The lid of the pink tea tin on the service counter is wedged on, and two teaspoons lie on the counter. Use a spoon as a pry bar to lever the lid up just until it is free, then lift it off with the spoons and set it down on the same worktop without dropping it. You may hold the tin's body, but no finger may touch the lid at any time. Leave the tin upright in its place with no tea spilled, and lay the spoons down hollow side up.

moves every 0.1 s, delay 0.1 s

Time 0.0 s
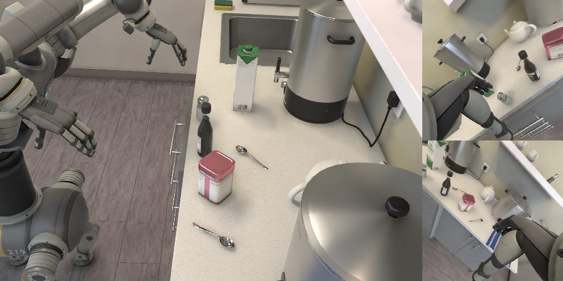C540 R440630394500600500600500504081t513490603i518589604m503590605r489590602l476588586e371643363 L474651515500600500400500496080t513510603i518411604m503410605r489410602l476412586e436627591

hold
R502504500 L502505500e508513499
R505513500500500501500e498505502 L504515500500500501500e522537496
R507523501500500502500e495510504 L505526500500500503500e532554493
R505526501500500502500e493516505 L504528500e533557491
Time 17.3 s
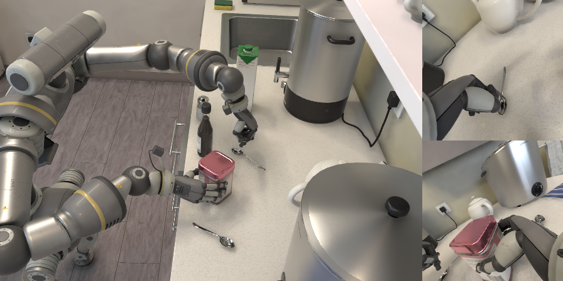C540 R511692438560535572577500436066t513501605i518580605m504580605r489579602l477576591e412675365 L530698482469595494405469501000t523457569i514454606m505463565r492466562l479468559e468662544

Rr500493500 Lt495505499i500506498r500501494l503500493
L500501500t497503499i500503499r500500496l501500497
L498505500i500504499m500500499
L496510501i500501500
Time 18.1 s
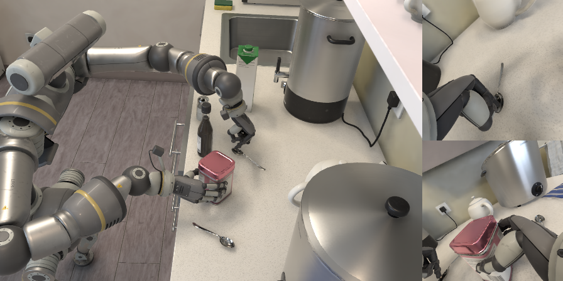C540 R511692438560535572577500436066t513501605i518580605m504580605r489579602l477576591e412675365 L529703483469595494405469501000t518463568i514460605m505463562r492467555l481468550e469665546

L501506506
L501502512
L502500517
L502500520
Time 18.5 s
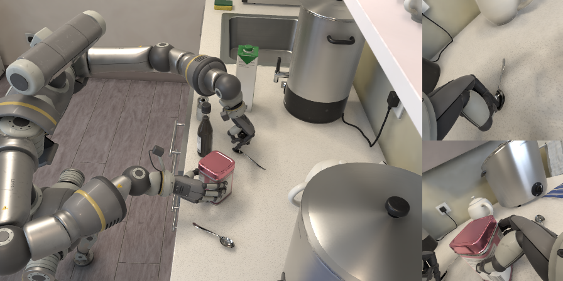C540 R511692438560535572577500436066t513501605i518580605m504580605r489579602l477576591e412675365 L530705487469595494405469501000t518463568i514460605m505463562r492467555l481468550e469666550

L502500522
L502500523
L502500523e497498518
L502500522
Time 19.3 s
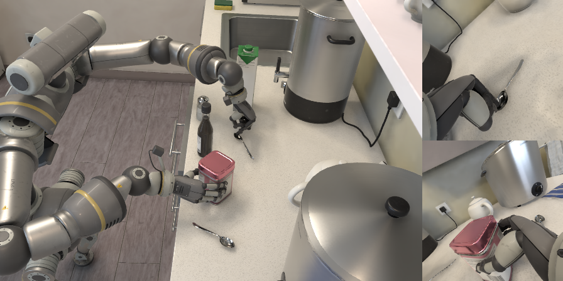C540 R511692438560535572577500436066t513501605i518580605m504580605r489579602l477576591e412675365 L531705504469595494405469501000t517463568i514460605m505463562r492467555l481468550e467667563

L500491506
L500483502500498499500
L500482500502493497500
L500485499503487496500
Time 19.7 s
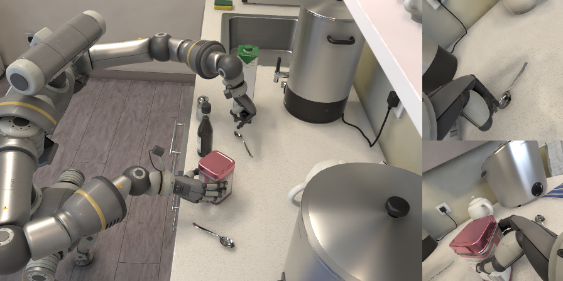C540 R511692438560535572577500436066t513501605i518580605m504580605r489579602l477576591e412675365 L532699507471596493404471497000t517463568i514460605m505463562r492467555l481468550e466664565

L501489498504484495500
L501492498504483494500e500488495
L500494499504483494500
L500494499504483495500
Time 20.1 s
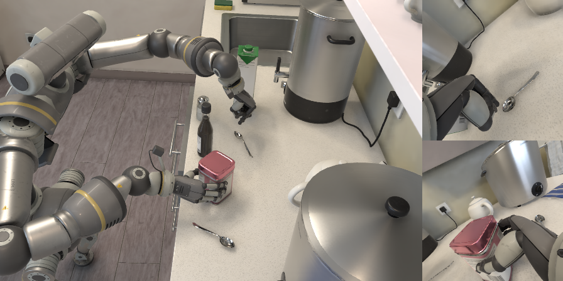C540 R511692438560535572577500436066t513501605i518580605m504580605r489579602l477576591e412675365 L532696506481598493406480472000t517463568i514460605m505463562r492467555l481468550e466660563

L500495498503484495500
L500495498503485495500
L500496499503487495500
Rt503542492m500487499 L500497499503491497500
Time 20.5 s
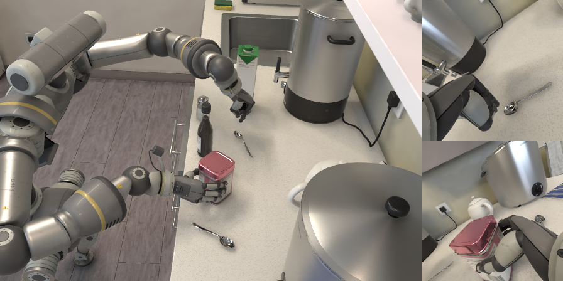C540 R511692438560535572577500436066t513501605i518580605m504580605r489579602l477576591e412675365 L532694506490599494414488451000t517463568i514460605m505463562r492467555l481468550e466658559

L500498500501495498500
hold
L500500500500500500500
hold
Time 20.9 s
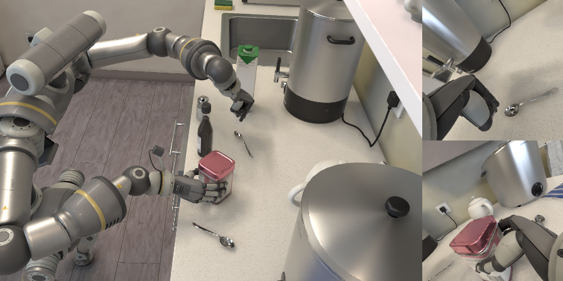C540 R511692438560535572577500436066t513501605i518580605m503580605r489579602l477576591e412675365 L532693506492600494416490447000t517463568i514460605m505463562r492467555l481468550e467657558

hold
Lt500500506i499493502m500500504r500500501
Lt498507524i499478504m499497518r500502511l501501504
Lt496527535i500462501m498478536r499492532l501499522
Lt496542528i502465499m499457537r497461544l497479538
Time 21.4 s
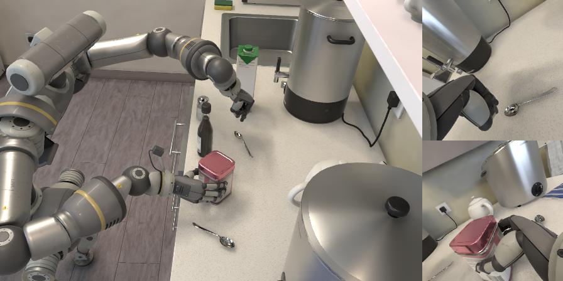C540 R511692438560535572577500436066t513501605i518580605m503580605r489579602l477576591e412675365 L532693506492599494416490447000t517464577i513451607m505464569r492468559l481468551e467657558

Lt498537512i503477497m499457522r498447533l493454532
Ll495451513
Lt499510498i502491498m500485500r500482500l499466497
Li502492498r500490498l501486495
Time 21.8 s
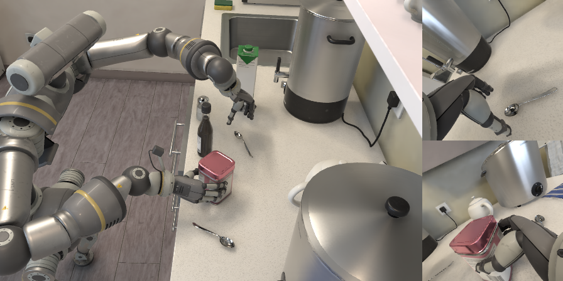C540 R511692438560535572577500436066t513501605i518580605m503580605r489579602l477576591e412675365 L532693505492599494416490447074t513505605i516419606m503419606r489420604l476428592e467657558

Ll501494497
hold
L501502500500501500500t500498501i500503501m500502500r500503500l500501501
L502505499500503500500t500494501i500508501m500506500r500508500l500505502
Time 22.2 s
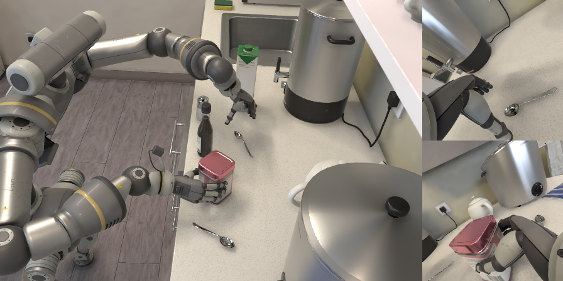C540 R511692438560535572577500436066t513501605i518580605m503580605r489579602l477576591e412675365 L532693505492599494416490447080t512510603i518411604m503411606r489411602l476413586e467657558

L504509498500506500500t500491501i500510501m500509500r500510500l500507503
L505511497500507500500t500489501i500510500m500510500r500511500l500506503
L505512497500507500500i500510500m500510500r500511500l500505503
L504510497500506500500t501495499i500510500m500511500r500511500l501507502
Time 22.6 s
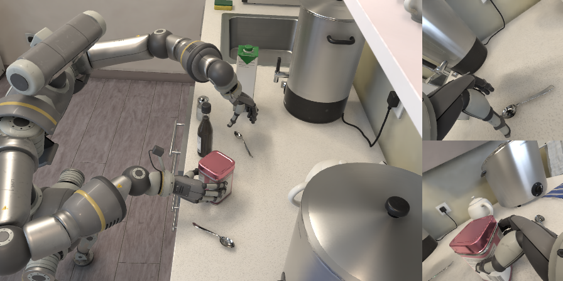C540 R511692438560535572577500436066t513501605i518580605m503580605r489579602l477576591e412675365 L534697505491599495411490455063t512499606i518424606m503422606r489424602l476420590e467660558

L503507498500504500500t500496499i500503500m500510500r500505500l501509502
Rt501541492r501493501 L502506499500503500500t500493499i500503499m500505499r500504500l500507501
L501506499t500499500i500501500m500501500l500504500
L501506499500501500500t501489499i500508499m500503499
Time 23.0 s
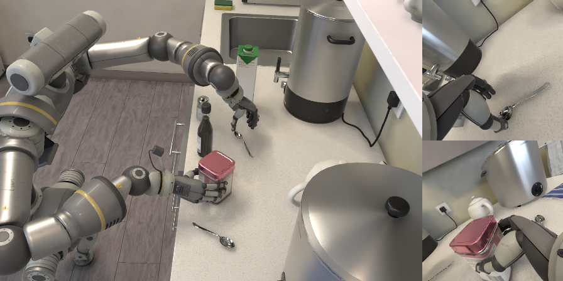C540 R511692438560535572577500436066t513501605i518580605m503580605r490579602l477576591e412675365 L535700504491599496409490460048t512492605i518431605m503432605r489432602l477430592e467662558

L501505499t500499500i500502500m500501500e500499499
L500505500t500497500
L500504500
L500506500
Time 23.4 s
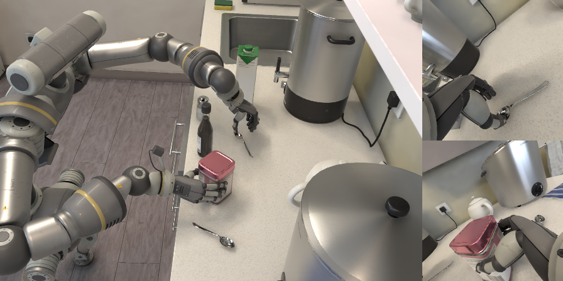C540 R511692438560535572577500436066t513501604i518580605m504580605r490579602l477576591e412675365 L535702504491599496409490461042t513489605i518434605m503433605r489433602l477431592e467662558

L500505500
L500503500
R500500500501500500500 L499500500
L496499498
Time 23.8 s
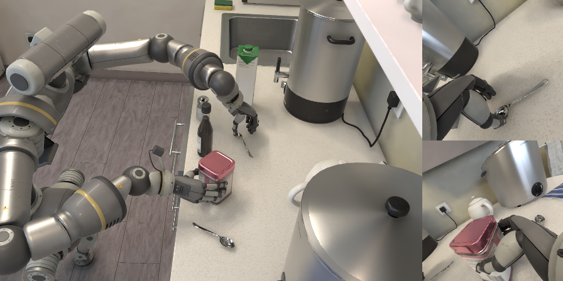C540 R511692438560535572577500436066t513501605i518580605m504580605r490579602l477576591e412675365 L535704504491599496409490461042t513488605i518434605m503433605r489433602l477431592e467663558

L493499497
L492499497
L493500497
L495500498
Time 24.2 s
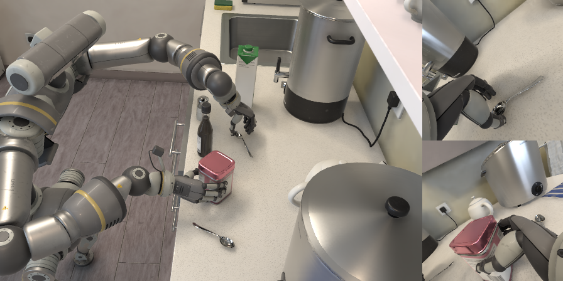C540 R511692438560534573577500436066t513501604i518580605m504580605r490579602l477576591e412675365 L533704502491599496409490461042t513488605i518433605m503433605r489433602l477431592e467663559

L497501498
L498501499
hold
hold
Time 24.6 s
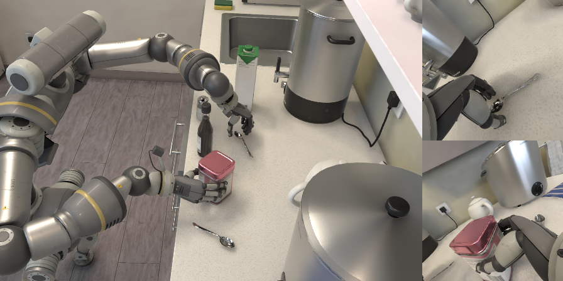C540 R511692438560534573577500436066t513501604i518580605m504580605r490579602l477576591e412675365 L531704502491599496409490461042t513488605i518433605m503433605r489433602l477431592e467663559

hold
hold
hold
hold
L500501500
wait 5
L502497501
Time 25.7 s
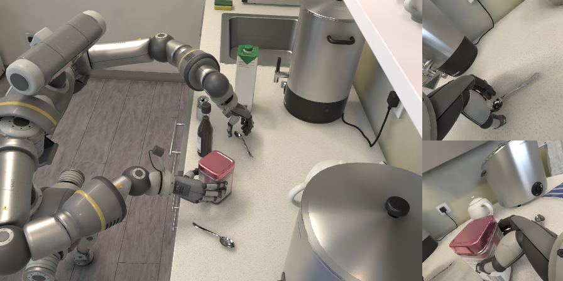C540 R511692438560534573577500436066t513501604i518580605m504580605r490579602l477576591e412675365 L531704502491599496409490461042t513488605i518433605m503433605r489433602l477431592e467663559

L503493501
L505492502
L507493503
L509496504
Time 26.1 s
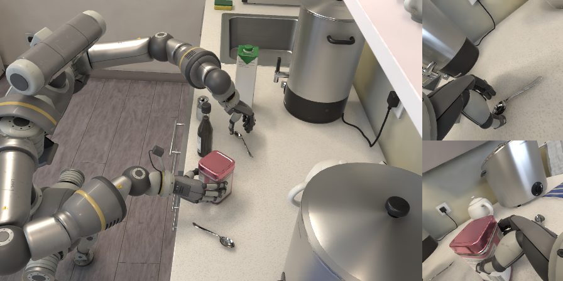C540 R511692438560534573577500436066t513501604i518580605m504580605r490579602l477576591e412675365 L533701503491599496409490461042t513488605i518433605m503433605r489433602l477431592e467662559

L509498503
L506502502
L503505501
L500506500
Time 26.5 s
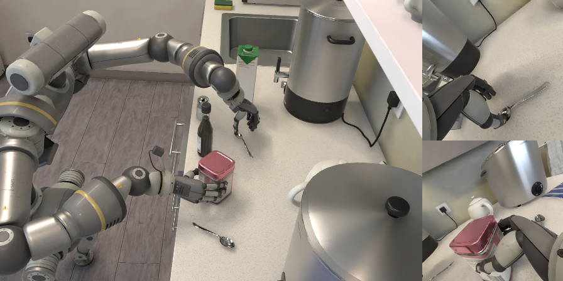C540 R511692438560534573577500436066t513501604i518580605m504580605r490579602l477576591e412675365 L536702504491599496409490461042t513488605i518433605m503433605r489433602l477431592e467662558

Rt503541492i499476499r501494500 L499506500
L498506499
L498505499
L498503499
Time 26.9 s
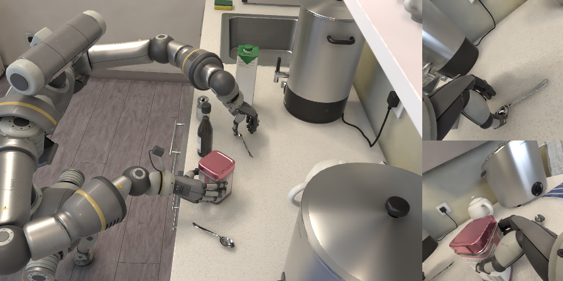C540 R511692438560534573577500436066t513501605i518580605m504580605r490579602l477576591e412675365 L536704503491599496409490461042t513488605i518433605m503433605r489433602l477431592e467663558

L498501500
L496499499
L494498497
L493498496
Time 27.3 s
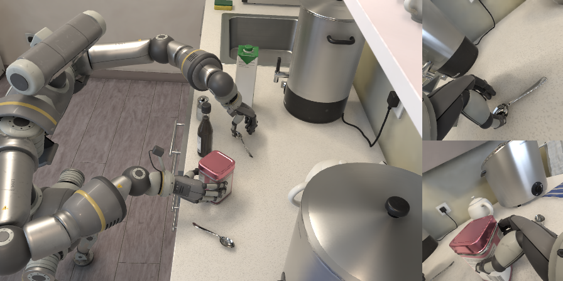C540 R511692438560534573577500436066t513501605i518580605m504580605r490579602l477576591e412675365 L534704503491599496409490461042t513488605i518433605m503433605r489433602l477431592e467664559

L494500497
L495503499
L497504499
L499504499
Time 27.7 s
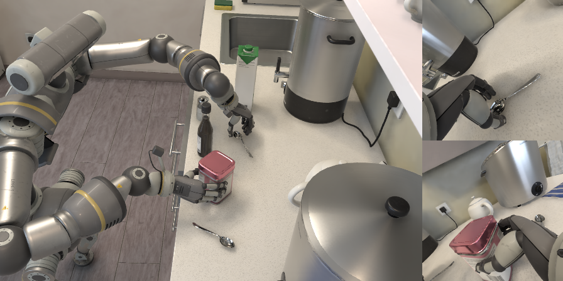C540 R511692438560534573577500436066t513501605i518580605m504580605r490579602l477576591e412675365 L532705502491599496409490461042t513488605i518433605m503433605r489433602l477431592e467664559

L500503499
hold
hold
hold
L500500500499500502500
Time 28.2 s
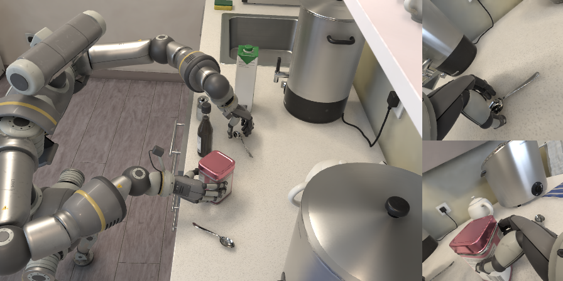C540 R511692438560534573577500436066t513501605i518580605m504580605r490579602l477576591e412675365 L532706502491599496409490461042t513488605i518433605m503433605r489433602l477431592e467664559

L500501500498500506500
L500502500497500508500r500503500l500503500
L500504500497500508500t500493499i500504500m500502500
L500505500497501507500t501483497i500510499m500504499r500502500
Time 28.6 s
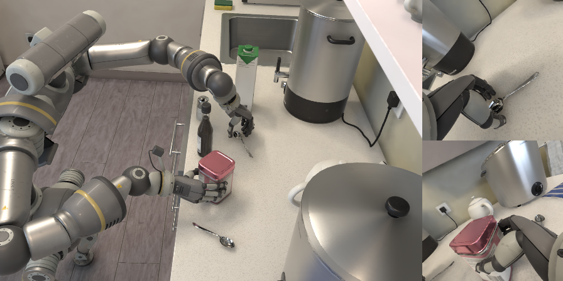C540 R511692438560534573577500436066t513501605i518580605m504580605r490579602l477576591e412675365 L532705502484599493410483461042t513488605i518433605m503433605r489434602l477432592e467665558

Lt502474493i499516498m500507499
Lt502477493i499515497m500508498r500506500l500506500
L499503499t502478491i500515497m500510499r500509500l500509500
Lt502485493i500511497m500509499r500508500l500508500
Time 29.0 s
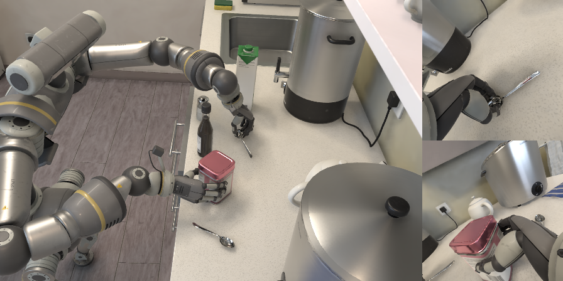C540 R511692438560534573577500436066t514501605i518580605m504580605r490579602l477576591e412675365 L532706502479597491410477462008t514464599i517447603m503441603r489437602l477435592e468665557

Lt501489495i500512496m500508499r500506500l500505500
Li499514495m500506499r500506500l500506500
L500501500t501489495i499516494m500506499r500506500l500506500
L500502500t502488494r500505500l500505500
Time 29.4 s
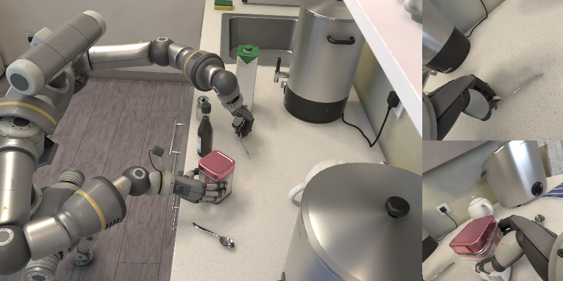C540 R511692438560534573577500436066t514501605i518580605m504580605r490579602l477576591e412675365 L531706502478597491410477462000t514458598i517450604m503450603r489448602l477446592e468666557

Lt502486494i499516494m500506499r500504500l500504500
Lt502486493m501506498
L500503500i500517493r500502500l500502500
Rt501541492m500487500r500494500 L500504501
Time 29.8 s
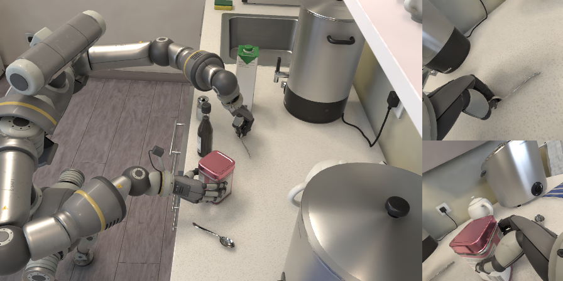C540 R511692438560534573577500436066t514501605i518580605m504580605r490579602l477576591e412675365 L531706502479597491410477462000t513457599i514451604m503451604r489453602l477451592e468666557

hold
hold
hold
hold
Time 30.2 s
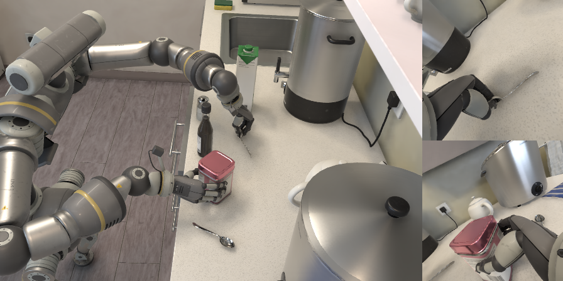C540 R511692438560534573577500436066t513501605i517580605m503580605r490579602l477576591e412675365 L531706502479597491410477462000t513457599i514451604m504451604r489453602l477452592e468666558

hold
L500503500
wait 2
L500495500
L500485498500499500500
L500472493t504487493i503518492m500506497
L499465487500499500500
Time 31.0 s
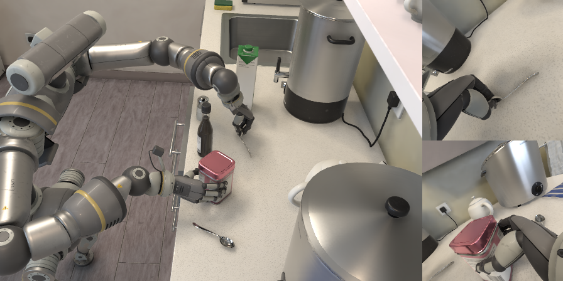C540 R511692438560534573577500436066t513501605i518580605m503580605r490579602l477576591e412675365 L531702501479597490411477461000t513457599i514451604m504451604r489453602l477452592e468663556

L498464477500498500500
L497465468
L496467462500498500500e497478461
L496469461499498500500t502487493i503519491m500504498e494474457
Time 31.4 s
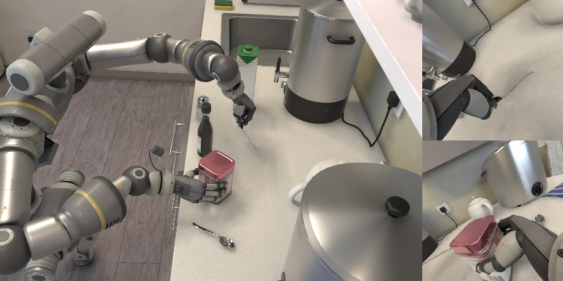C540 R511692438560534573577500436066t513501604i517580605m503580605r490579602l477576591e412675365 L530687490479597490412476460000t514457599i513451604m503452603r489453602l477452592e467654542

L496469460e490474454
L495469460499498499500e487478451
L489473460499497499500i499517492
L482477462499496499500
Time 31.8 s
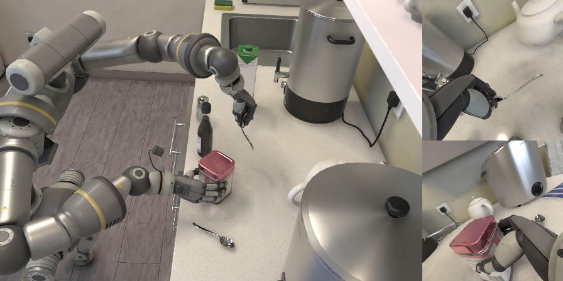C540 R511692438560534573577500436066t513501604i517580605m503580605r490579602l477576591e412675365 L528673473480597488413476457000t515457599i520451605m503452604r489453602l477452592e462645522

L472483466498494499500i495515493m501506497
L464489469498492499500t502488494m501512495r500502500l500502500e493488494
L458494476497490498500t504491496i494514494l500503500
L454498480496488498500t506491496i498518491m501512494r500502500
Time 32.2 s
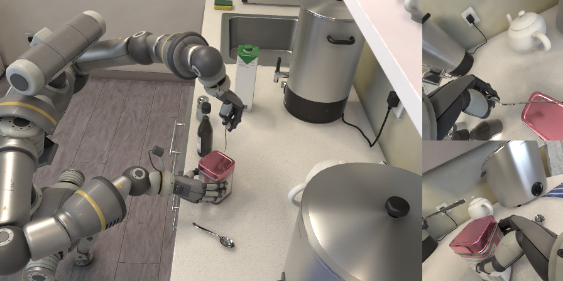C540 R511692438560534573577500436066t513501604i518580605m503580605r490579602l477576591e412675365 L517667460482597484416477451000t511453597i519453604m503450605r489454602l476452592e459641517

L452501486495486498500
L451503489495484498500e502497509
L452506492495484498500t506489495i498519491r500501500e501498509
L453511494495484498500e501499507
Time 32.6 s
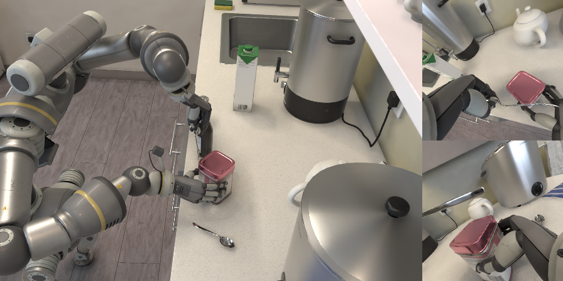C540 R511692438560534573577500436066t513501604i517580605m503580605r490579602l477576591e412675365 L497667453490596475427476437000t512454598i518452605m503452605r489456602l476455592e460639522

L457521497495485499500e502500507
L463530498496487499500e501499506
L474533498497490499500t506489495i497520490m501511495r500501500l500501500e501501503
L486532498498492499500e500500500
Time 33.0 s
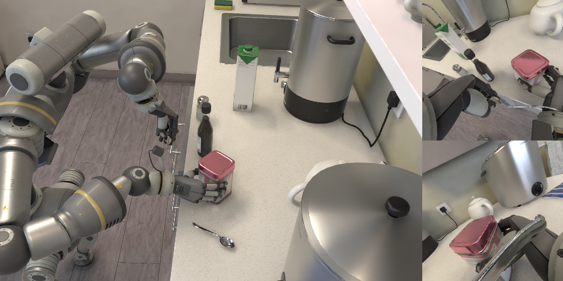C540 R511692438560534573577500436066t513501604i518580605m503580606r490579602l477576591e412675365 L477677451500594467442473423000t513454598i520453605m503452604r489457602l476455592e460639525

L500525496499495500500t507489494i497521489e500502497
L511516495e499501495
Rr500493501 L515509495500500501500e499501495
L513506496
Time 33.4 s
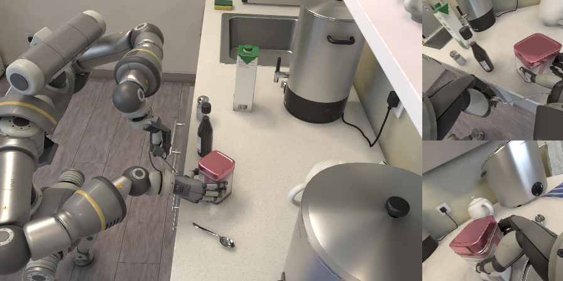C540 R511692438560534573577500436066t513501604i517580605m503580606r490579602l477576591e412675365 L478687449502594466447472420000t513455599i518452605m504453605r489457602l476456592e460639524

hold
L503501499
hold
L500500500
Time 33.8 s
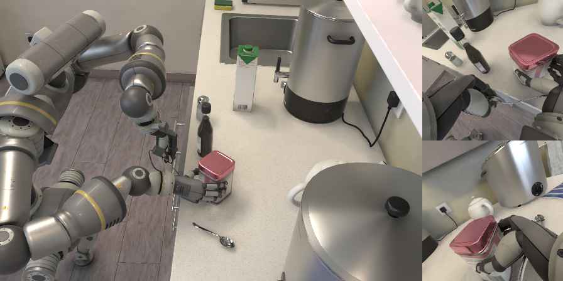C540 R511692438560534573577500436066t513501604i517580605m503580606r489579603l477576591e412675365 L481688448502594465447472420000t513456599i518452605m504454605r489457602l476456592e460640523

L499500501t507487493i498523488
L496500506
L493499511
L491498514
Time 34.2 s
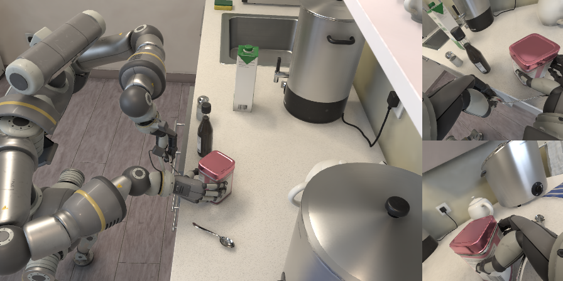C540 R511692438560534573577500436066t513501604i517580605m503580606r489579603l477576591e412675365 L480688449502594466447472420000t513456599i518452605m504454605r489457602l476456592e460640524

L491495513t508488494m500509494
L493492509
L497490504
L499490501
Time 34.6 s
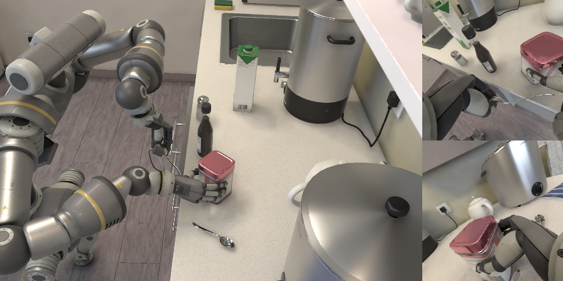C540 R511692438560534573577500436066t513501604i517580605m503580606r489579603l477576591e412675365 L477685455502594465447472420000t514456599i518451605m504455603r489457602l476456592e461638529

L500490501
L500490501t507487493i498524487m500505497e500499501
L500491501t506486492m500502499
Lt505485492m500500501
